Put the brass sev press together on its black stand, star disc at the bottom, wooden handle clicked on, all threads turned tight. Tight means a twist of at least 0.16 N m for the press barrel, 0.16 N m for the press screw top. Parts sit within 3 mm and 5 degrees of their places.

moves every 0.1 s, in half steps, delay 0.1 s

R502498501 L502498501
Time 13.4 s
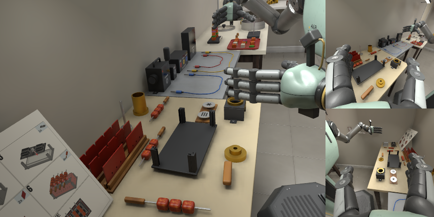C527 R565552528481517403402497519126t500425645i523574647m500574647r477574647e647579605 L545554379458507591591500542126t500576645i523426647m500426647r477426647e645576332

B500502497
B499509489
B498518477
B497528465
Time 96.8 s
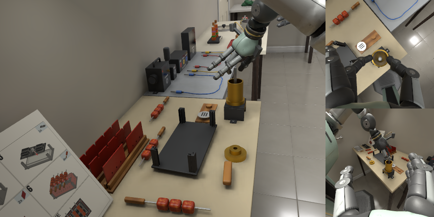C527 R615552490418517446445497583126t500425645i523574647m500574647r477574647e726579485 L553581470474587542589505545035t500527645i523401632m500474647r477398629e524489393

L446470464496462494500i500498498e513462466
L421504447498458495500m500498500e494480459
L408532438499458497500i500498498
L404554433499460497500
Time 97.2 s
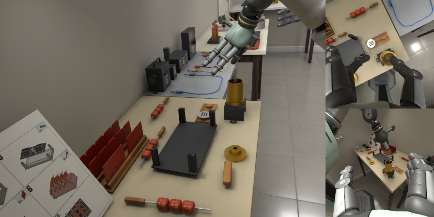C527 R615552490418517446445497583126t500425645i523574647m500574647r477574647e726579485 L543575464468589533575502566047t500533645i523403634m500468647r477398629e526482386

L406558437500462500500
L407558435500462500500
L409556436502464501500e464534469
L413554438503464504500
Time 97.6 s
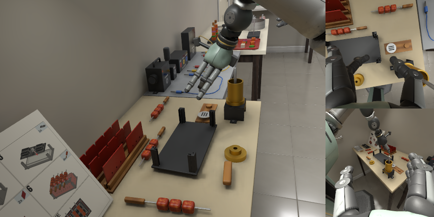C527 R615552490418517446445497583126t500425645i523574647m500574647r477574647e726579485 L522587451461589523552501585048t500534645i523404635m500468647r477398629e516490379

L416552440503466504500
L426546447501470503500
L438536458503476504500
L455526469503482504500
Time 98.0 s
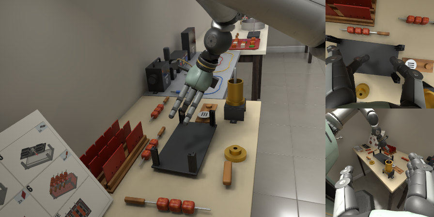C527 R615552490418517446445497583126t500425645i523574647m500574647r477574647e726579485 L504599438455588513530501595048t500534645i523404635m500468647r477398629e509498372

L472516479501488503500
L486508488
L496502494
hold
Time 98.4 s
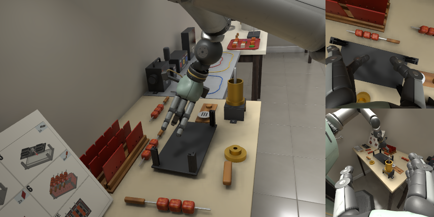C527 R615552490418517446445497583126t500425645i523574647m500574647r477574647e726579485 L497603434453588510521500598048t500534645i523404635m500468647r477398629e507501370

hold
hold
B499497503
B498490511
L501498498 B495478522
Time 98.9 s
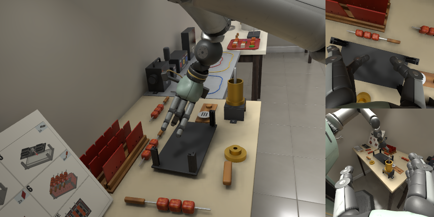C527 R615552490418517446445497583126t500425645i523574647m500574647r477574647e727579485 L497603433453588510520500598048t500534645i523404635m500468647r477398629e507501370

B493466533
B491456543
B491449551
B490442558
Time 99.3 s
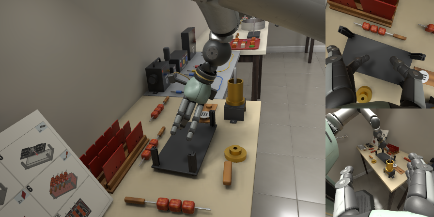C527 R616551495423517438437497578126t500425645i523574647m500574647r477574647e728579501 L503603427452588505511500599048t500534645i523404635m500468647r477398629e520501365

B489438563
B489437564
B489437564
B489438562
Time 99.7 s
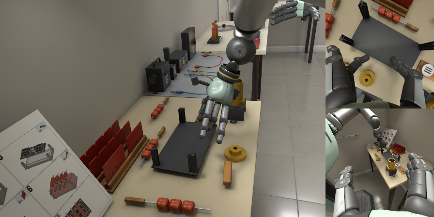C527 R617552506436517425424497565126t500425645i523574647m500574647r477574647e725579532 L519603419452587496493500600048t500534645i523404635m500468647r477398629e546501361

B490443558
B491451550
B492460541
B494469532
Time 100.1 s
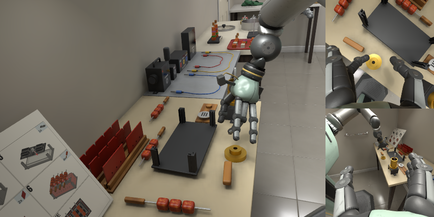C527 R616552517449517415414497551126t500425645i523574647m500574647r477574647e718579560 L535603414453587488476500597048t500534645i523404635m500468647r477398629e571501360

B496480521
B498491509
hold
hold
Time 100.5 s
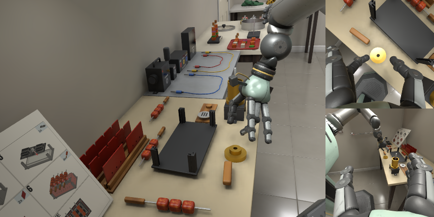C527 R615552520456517412411497545126t500425645i523574647m500574647r477574647e714579571 L541603412454587485469500595048t500534645i523404635m500468647r477398629e581502361

hold
hold
hold
L503504499
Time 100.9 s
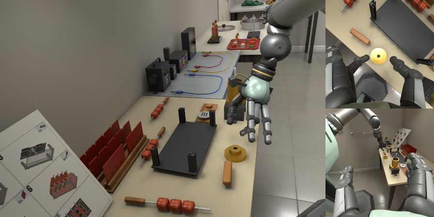C527 R615552519455517412411497545126t500425645i523574647m500574647r477574647e714579570 L540603411454588485469500595048t500534645i523404635m500468647r477398629e581501361

R502498496 L503514495
L504530493
L504540493
L503548495
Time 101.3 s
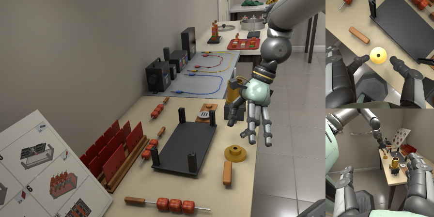C527 R615552520455517412411497545126t500425645i523574647m500574647r477574647e714579570 L541606411454587485469500595048t500534645i523404635m500468647r477398629e580503362

L503550495
L498546495502498501500
L494536495
L494526495
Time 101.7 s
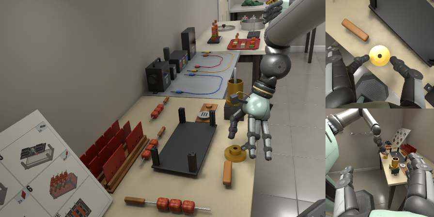C527 R615552520455517412411497545126t500425645i523574647m500574647r477574647e714579570 L540617410454587485469500595048t500534645i523404635m500468647r477398629e577510363

L497516496
L500508496e497514496
Le498510495
hold
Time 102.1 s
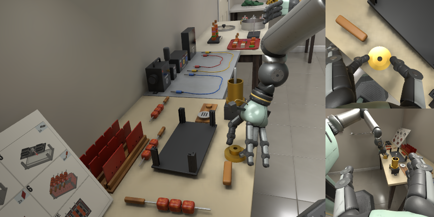C527 R615552520455517412411497545126t500425645i523574647m500574647r477574647e714579570 L539621410454587485469500595048t500534645i523404635m500468647r477398629e576513363

hold
hold
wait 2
L502502501t500499500i500493494m500501500
L502504501t500495499i500494495m500507499r500501501
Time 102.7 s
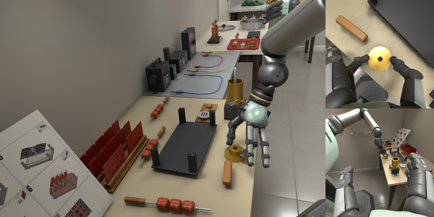C527 R615552520455517412411497545126t500425645i523574647m500574647r477574647e714579570 L539621410454587485469500595048t500534645i523404635m500468647r477398629e576514363

L503504499t500498500i500493494m500501500r500499500
Lt500496500m500504500
L501500498t500494500i500497497m500506500
Lt500490500m500509500
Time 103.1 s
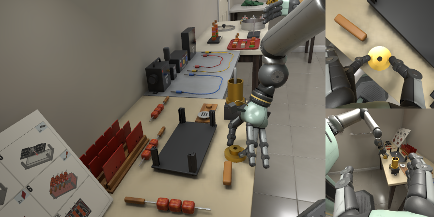C527 R615552520455517412411497545126t500425645i523574647m500574647r477574647e714579570 L539622410454587485469500595043t500531645i523399631m500470646r477397629e575514363

Lt500495500m500506500
Lt500495499i500500499m500507498r500501501
Lt500496498i500501500m500507497r500502502
L502500496t500495498i500502501m500508497r500504503
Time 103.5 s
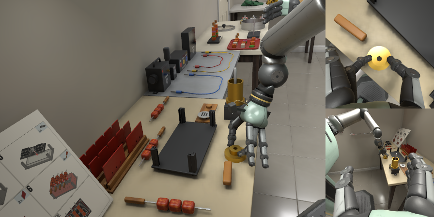C527 R615552520455517412411497545126t500425645i523574647m500574647r477574647e714579570 L539622410454587485469500595034t500527645i523401632m500475647r477398630e575514363

L502490496500504500500t500494498i500501501m500509497r500504504
L502478501499508497500t500491498i500500499m500512497r500504503
L505460512499514497500t500491498i500501500m500512498r500506505
L512444524502522496500t500495499i500503502m500506499r500506505
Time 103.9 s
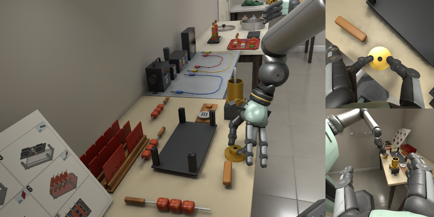C527 R615552520455517412411497545126t500425645i523574647m500574647r477574647e714579570 L539620410454588486471500596027t500524644i523405636m500479645r477403634e576513362

L520430544502530496500t500495500i500507504m500504500r500507505
L525422562500536496500t500495499i500507504m500504499r500503502
L522440554499528497500t500502502i500490492m500496503r500489491
L511472523t500500501i500487491m500501501r500489491
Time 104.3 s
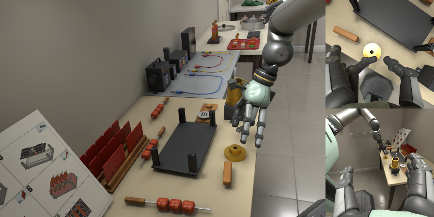C527 R615552519455517412411497545126t500425645i523574647m500574647r477574647e714579570 L543606420455589496492500600012t500517643i523411639m500487643r477410639e579505360

Lt500503502i500487490m500494503r500490491
Lt500502501
hold
Li500498498r500498499
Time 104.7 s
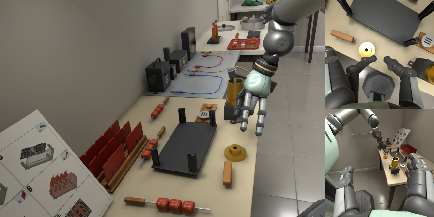C527 R615552520455517412411497545126t500425645i523574647m500574647r477574647e714579570 L544603423455589498497501600017t500519644i523399631m500484646r477399630e580503361

L503500499500502500500i500498498r500499500
hold
hold
L500506491500496500500t500502500m500498500
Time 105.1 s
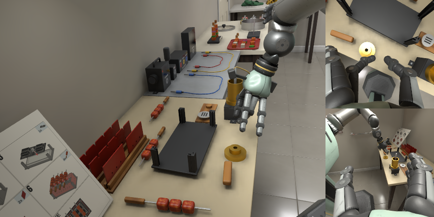C527 R615552520455517412411497545126t500425645i523574647m500574647r477574647e714579570 L544603423455589498498501600019t500519645i523402633m500482646r477397629e580503361

L498514486500490500500t500505500i500498498m500495500
L495526475501482503500t500509500m500491500
L493538465500476504500t500511500m500489500
L491548455500470504500t500510500m500490500
